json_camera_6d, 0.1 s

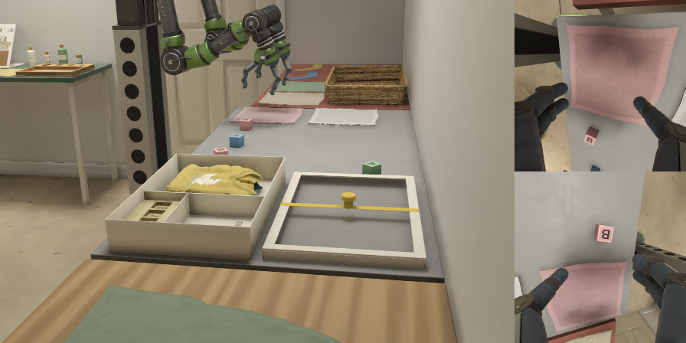R 6 -306 2172, -24 90 36, -96 -27 3, 85, tips 0 -52 145, 12 50 146, -12 51 146. L 56 -369 2349, -24 90 37, 94 31 -13, 87, tips 0 54 146, 12 -50 147, -12 -50 147. Base. Camera 560, -3 -95 -32
{"right": {"position": [0.006, -0.306, 2.172], "rotation": [-0.119, 0.344, -0.931, -0.964, -0.266, 0.025], "gripper": 0.085, "thumb": [0.000, -0.052, 0.145], "index": [0.012, 0.050, 0.146], "middle": [-0.012, 0.051, 0.146]}, "left": {"position": [0.056, -0.369, 2.349], "rotation": [0.236, -0.320, 0.918, 0.942, 0.309, -0.134], "gripper": 0.087, "thumb": [0.000, 0.054, 0.146], "index": [0.012, -0.050, 0.147], "middle": [-0.012, -0.050, 0.147]}, "base": [0.000, 0.000, 0.000]}

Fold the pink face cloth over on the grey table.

{"right": {"position": [0.009, -0.310, 2.192], "rotation": [-0.083, 0.343, -0.936, -0.980, -0.197, 0.015], "gripper": 0.076, "thumb": [0.000, -0.047, 0.145], "index": [0.012, 0.045, 0.146], "middle": [-0.012, 0.046, 0.146]}, "left": {"position": [0.055, -0.371, 2.366], "rotation": [0.219, -0.319, 0.922, 0.958, 0.249, -0.141], "gripper": 0.078, "thumb": [0.000, 0.050, 0.146], "index": [0.012, -0.045, 0.147], "middle": [-0.012, -0.045, 0.147]}, "base": [0.000, 0.000, 0.000]}
